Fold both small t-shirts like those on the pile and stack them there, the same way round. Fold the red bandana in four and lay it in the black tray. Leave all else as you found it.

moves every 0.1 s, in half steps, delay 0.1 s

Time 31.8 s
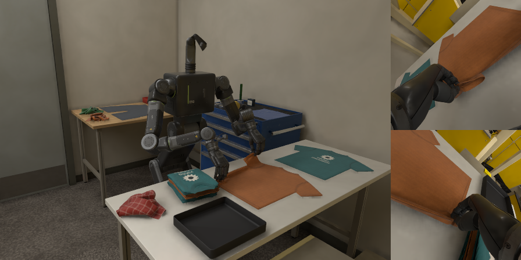C517 R533655582496600506559507419000t514553619i522554625m504555625r488550622l472552609e445624611 L586644637496600506442493581000t515453620i519441626m503445624r488448622l473446609e579632722

R507488489504500502500 L526472464504500502500
R507490489504500502500 L526476464504500502500m501507497
R507492489504500502500 L526480464504500502500
R507494492504500502500 L523484468504500502500
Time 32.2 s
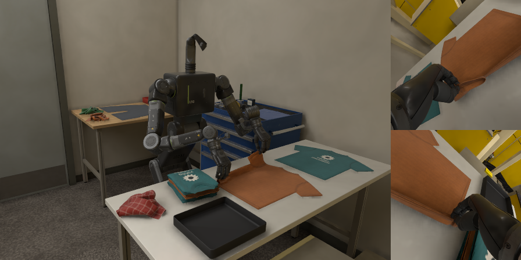C517 R535653579494599509558511419000t514553619i522554625m504555625r488550622l472552609e448622609 L591639630494599509442489581000t515453620i519441626m503445624r488448622l473446609e582629712

R507492492 L522488469t504477488i500521491
R505494493502500503500 L519490473501500502500
R503496494 L517494477501500502500r500501500l500501500
R502496496503500501500 L512496484
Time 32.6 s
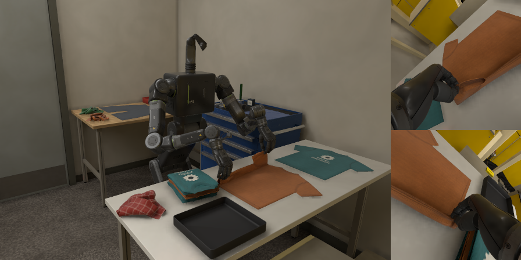C517 R536652578492599511558513420000t514553619i522554625m504555625r488550622l472552609e451621607 L596637624492599511442487580000t513452621i517441626m503444624r488448622l473446609e584626705

hold
L500496500
hold
hold
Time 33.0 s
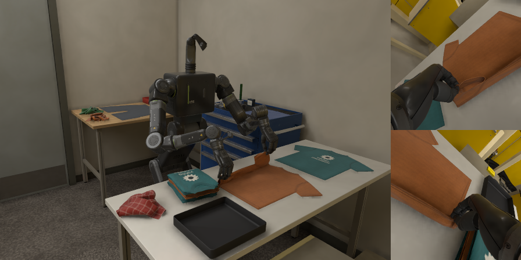C517 R536652577492599512558514420000t514553619i522554625m504555625r488550622l472552609e451621607 L597637622492599511442487580000t513452621i517441626m503444624r488449622l473447609e584625705

hold
hold
hold
R499498503 L499498503
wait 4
R502498499501500502500 L505500493503500501500
R504498495 L512500484504500502500
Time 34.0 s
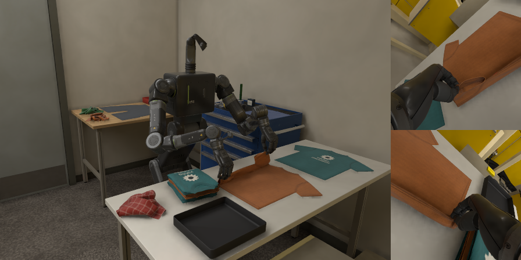C517 R536652577492599512558514420000t514553619i522554625m504555625r488550622l472552609e451621607 L597637623492599511442487580000t513452621i517441626m503444624r488449622l473447609e585625704

R505498493504500502500 L517500477505500504500
R506498490505500504500 L519502473504500502500
R506498490505500504500 L521504472504498502500
R507496489505500504500 L523508471506500503500
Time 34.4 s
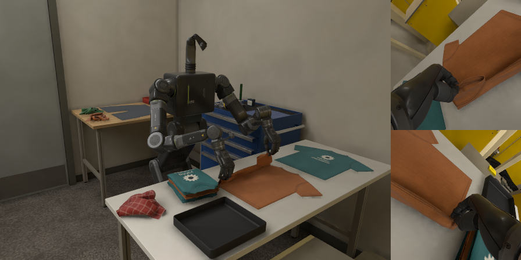C517 R538652576490598514558518420000t514553619i522554625m504555625r488550622l472552609e454620606 L600638618490598514442483580000t513452621i517441626m503444624r488449622l473447609e586622699

R508498491506500503500 L522508469505500504500
R509498488506500503500t505518489 L522510466505500504500
R507500489505500504500 L523512468505500504500
R507500489505500504500 L523514468506500503500
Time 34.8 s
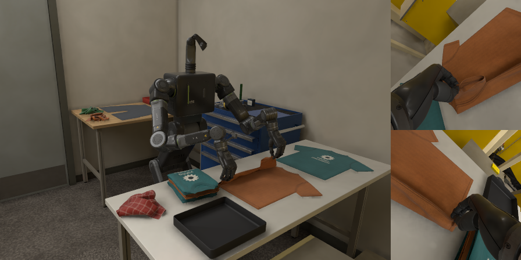C517 R539652573487597518557522421000t514553619i522554625m504555625r488550622l472552609e458618605 L605640611487597518443477579000t513452621i517441626m503444624r488449622l473447609e587618692

R508502491505500504500 L522516469504500502500
R509504488506500503500 L522520469504500502500
R507506489506500503500 L523524471504500502500
R507506489505500504500 L521526472504500502500
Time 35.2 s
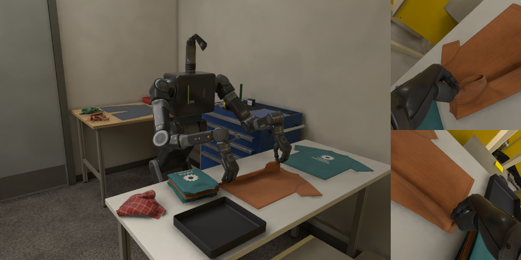C517 R541653571484596522556527422000t514553619i522554625m504555625r488550622l472552609e462616604 L610644605484596522444473578000t513452621i517441626m503444624r488449622l473447609e587614686

R507508492505500504500 L520530475504500502500
R505508493504500502500 L517530477504498502500
R503508494503500501500 L513528479504500502500
R503510494501500502500 L512528481504500502500
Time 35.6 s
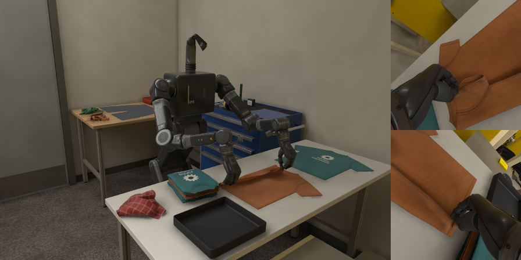C517 R543655569482595525556531423000t514553619i522554625m504555625r488550622l472552609e465615603 L614650600482595525444469577000t513452621i517441626m503444624r488449622l473447609e586610680

R504510495501500502500 L512528484
R502508496504500502500 L511526487503500501500
R502508499 L508524491
R502506499 L507520492
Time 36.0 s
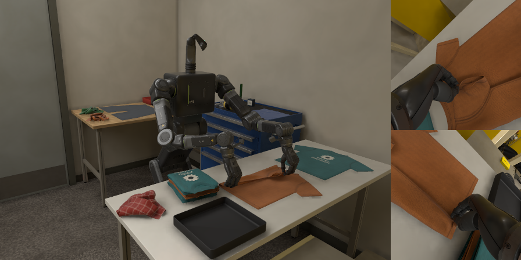C517 R543658568480594527555534424000t514553619i522554625m504555625r488550622l472552609e467615603 L616656596480594528445466576000t513452621i517441626m503444624r488449622l473447609e585606675

L502512496500500500500
hold
hold
R498498501
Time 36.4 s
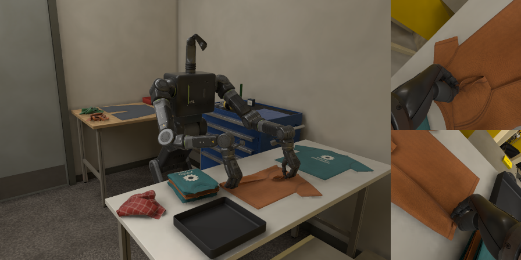C517 R544659568480594528555534424000t514553619i522554625m504555625r488550622l472552609e467615603 L617659595480594528445466576000t513452621i517441626m503444624r488449622l473447609e585605674

hold
Rt504516492i498484493m501491496l500501500 Lt505480489i503520492
Rt502504498i499491496m501495498r499503500l500504500 Lt504491497i503514496m501504499r500497500l500497500
R498496501t501489504i500499499m500500499r499506500l500505500 Lt501505502i502505499m501500500r500495500l500495500
Rt501484505i500502500m500502500r500507500l500505500 L498496504t500511503i500502499m501499500r500494500l500494500
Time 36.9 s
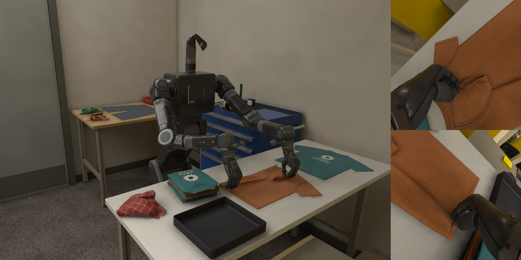C517 R543659568480594527555534424000t515551619i522556625m504555625r487553622l472555609e467615603 L617659595480594528445466576000t515454622i521441626m504444625r488446622l473444609e585605674

Rt500482506l501505500 Lt500512503
Rt501489503 Lt500509503
Rt500494501i500503500m500503500r500503500l500504500 Lt500505501i500497500m500497500r500497500l500497500
R500496500t500498500r500503500 Lt500502500
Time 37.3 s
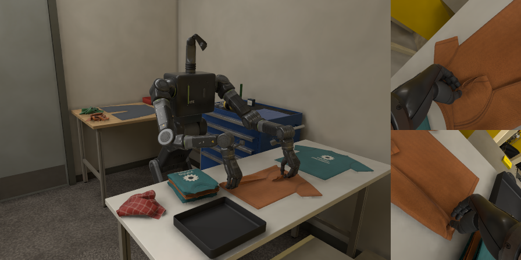C517 R543658567480594527555534424008t515535625i521558625m504558625r488558622l473560609e467615603 L617658596480594528445466576008t515466625i521443625m504443625r488442622l473440609e585606674

Rl500502500
hold
Rt500497500i500503500m500503500r500503500l500503500 Lt500502500i500497501m500497501r500497500l500497500
L498496504
Li500498500m500498500
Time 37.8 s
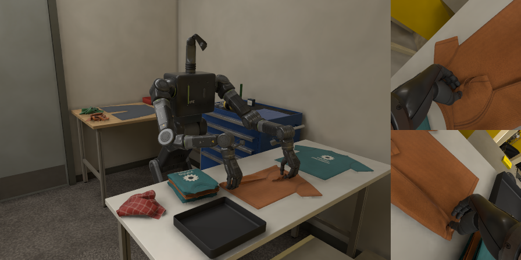C517 R544658567480594527555534424015t515532625i521562625m504562625r488562622l472564609e467615603 L617658596480594528445466576014t515468625i521438626m504439626r488438622l473436609e585606675

hold
Rt500497500i500503500m500503500r500503500l500503500 Lt500503500i500497500m500497500r500497500l500497500
R500496500 L498496501
hold
hold
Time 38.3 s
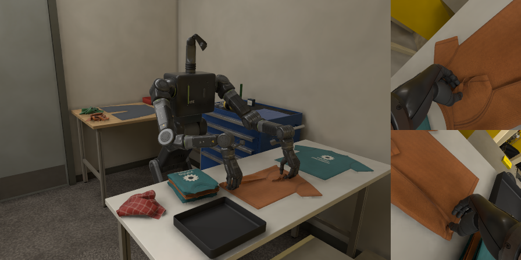C517 R544658567480594527555534424021t515529625i521565625m504565625r488565622l472567609e467614603 L617658596480594528445466576020t515471625i521435626m504436625r488435622l473433609e585606675

Rt500497500i500503500m500503500r500503500l500503500 L498496504t500503500i500497500m500497500r500497500l500497500
R499496503
Rr500502500
hold
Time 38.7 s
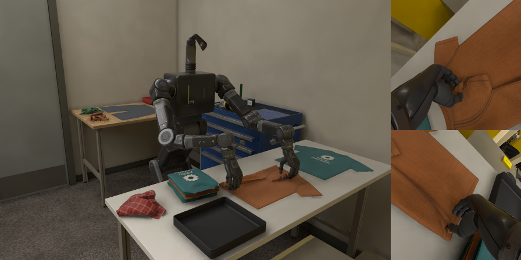C517 R544658567480594527555534424026t515526625i521567625m504567625r488568622l472570609e467614603 L616658596480594528445466576026t515473625i521433626m504433626r488432622l472430609e585606675

Rt500497500i500503500m500503500r500503500l500503500 Lt500503500i500497500m500497500r500497500l500497500
R498496501
Rr500502500 L498496504
hold
R500494500 L499494503
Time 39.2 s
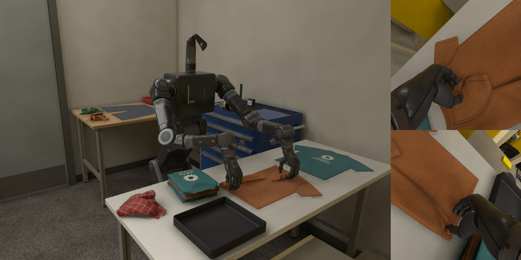C517 R544658567480594527555534424032t515524625i521570625m504570625r488571622l472573609e467614603 L616658596480594528445466576031t515476625i521430626m504430626r487429622l472427609e585606675

R502488499496500498500 L500486500496500498500
R501482497493500495500 L501480497493500495500
R501478497490500494500 L501478497492500493500
R502476496489500493500 L502476496489500493500
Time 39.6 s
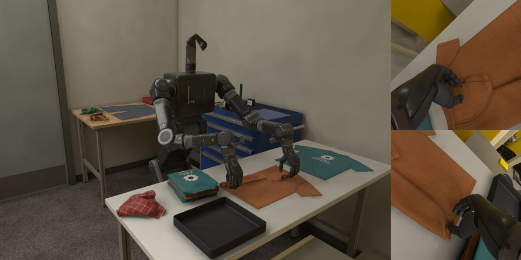C517 R544655566483596524556529422032t514523625i521571625m504570625r488571622l472573609e466614603 L617655595483596524444471577032t515476625i521430626m504430626r487429622l472427609e586608677

R506474494491500492500 L504474495489500493500
R505476493491500492500 L504476495489500493500
R507476492488500491500 L507476492488500491500
R506478490486500492500 L506478490488500491500
